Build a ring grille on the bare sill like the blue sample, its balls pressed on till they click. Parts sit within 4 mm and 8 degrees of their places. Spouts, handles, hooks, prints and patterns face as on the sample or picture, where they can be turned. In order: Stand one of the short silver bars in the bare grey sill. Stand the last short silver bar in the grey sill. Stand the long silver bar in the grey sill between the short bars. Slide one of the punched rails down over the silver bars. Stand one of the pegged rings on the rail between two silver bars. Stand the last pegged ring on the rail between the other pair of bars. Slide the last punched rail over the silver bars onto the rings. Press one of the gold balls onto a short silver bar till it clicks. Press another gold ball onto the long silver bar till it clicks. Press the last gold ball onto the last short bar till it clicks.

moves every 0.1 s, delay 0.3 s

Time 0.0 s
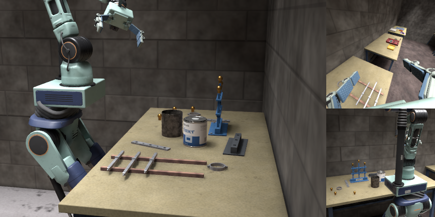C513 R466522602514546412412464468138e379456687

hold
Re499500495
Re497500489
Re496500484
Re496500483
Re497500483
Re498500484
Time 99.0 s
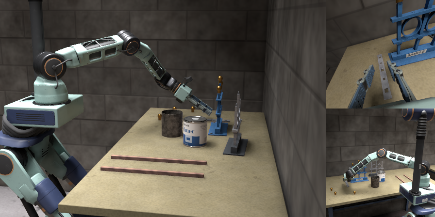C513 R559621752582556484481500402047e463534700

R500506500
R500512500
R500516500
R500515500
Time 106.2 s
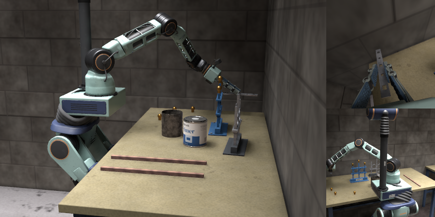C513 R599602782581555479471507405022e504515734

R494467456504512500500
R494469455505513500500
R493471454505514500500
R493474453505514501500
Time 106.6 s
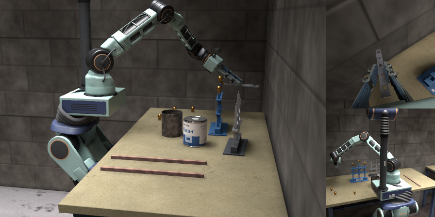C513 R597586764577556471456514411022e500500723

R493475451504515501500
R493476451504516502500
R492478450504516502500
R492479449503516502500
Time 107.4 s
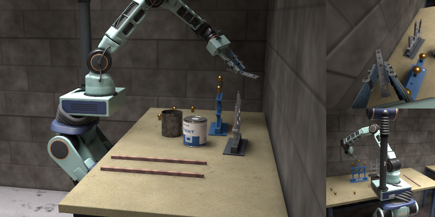C513 R589563719555565448420523444022e489483705

R492489450499518504500
R493493453497518504500
R493495453496518505500
R493499455496518505500
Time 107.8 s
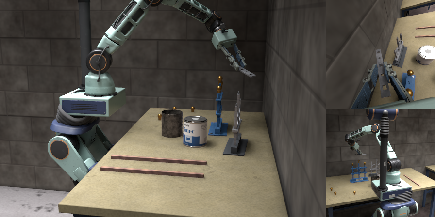C513 R586557699537569438408519466022e489482699

R493502456495517505500
R492505456494517505500
R493509457493516505500
R494512460492515505500
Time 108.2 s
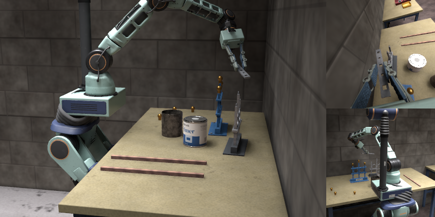C513 R583555678513568428401511492022e495487696

R494515464492514505500
R496520475494510504500
R498523486497505502500
R499518495498502500500
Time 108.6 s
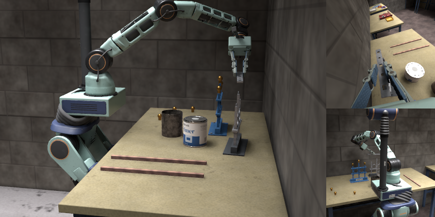C513 R579560658486560421402502519022e504498694

R499510499
R500505501500500500500
R500503500
hold
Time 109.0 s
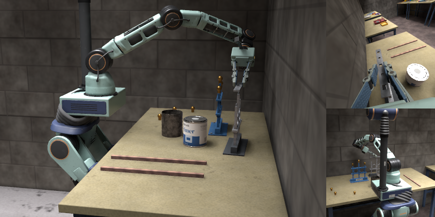C513 R578568652478556420404500527022e510507693

hold
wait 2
R500503501
R500507501
R500510501
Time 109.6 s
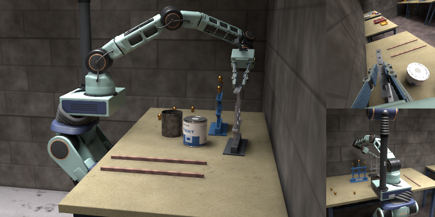C513 R578570652478556420404500527022e511507693

R500510500
R500509500
R500509500
R500512500
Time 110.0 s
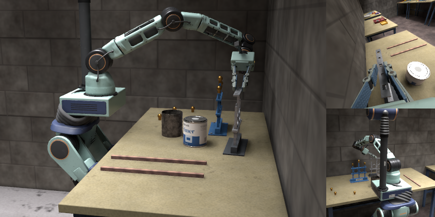C513 R578573652478556420404500527022e511508693

R500515500500499501500
R500515500
R500512500500500500500
R500508501
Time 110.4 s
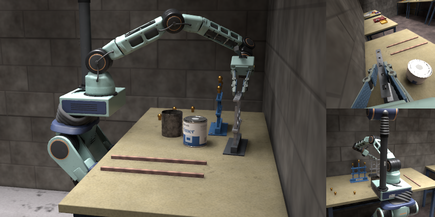C513 R579578652478556420404500526022e512510692

R500506501
hold
hold
R499499500
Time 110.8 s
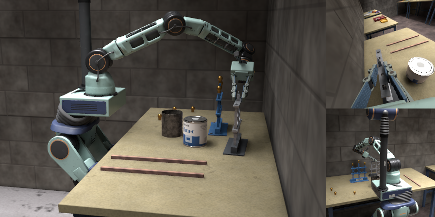C513 R579583652478556420403500526022e513513692

hold
hold
R500504500
R500509500
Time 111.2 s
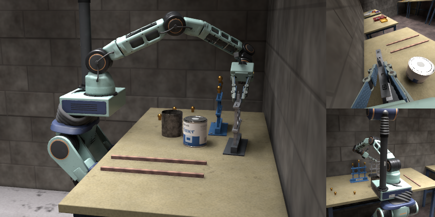C513 R578584652478556420403500526022e514513692

R500511500
R500510500
R500507500
R500505500
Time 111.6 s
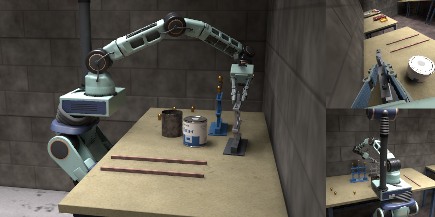C513 R578586652478556420403500526022e514514692

R500504500
R500503500
R500502500
hold
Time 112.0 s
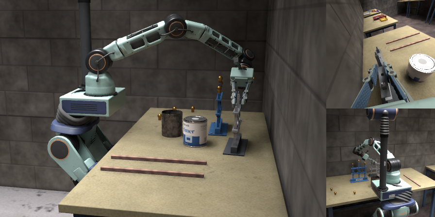C513 R578590652478556420403500526022e515516692

hold
R500500500500500500526
hold
hold
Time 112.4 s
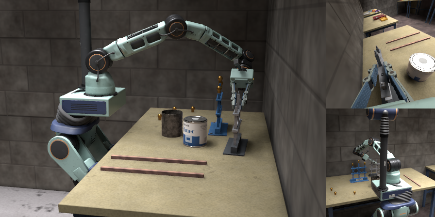C513 R579591652478556420403500526022e515516692

hold
hold
hold
R500499502
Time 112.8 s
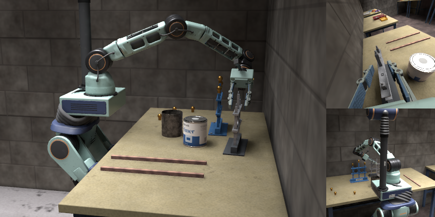C513 R579591652478556420403500526048e515516692

R502496507
R504491514
R506484524
R508478531
R509476534
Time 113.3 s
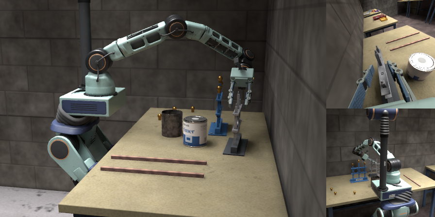C513 R579590654478556420403500526049e515516693

R509477533
R507482527
R505488518
R502495508
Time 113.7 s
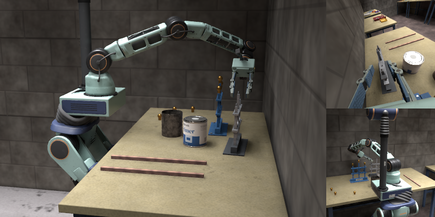C513 R583580667478556420403500526049e516518700

hold
hold
hold
hold
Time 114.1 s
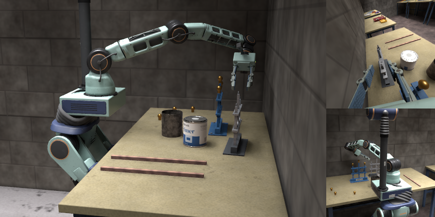C513 R585576674478556420403499526048e517522706

R502496506499497499500
R505491514498494499500
R509485525497489498500
R511483534496485497500
R511482540496483497500
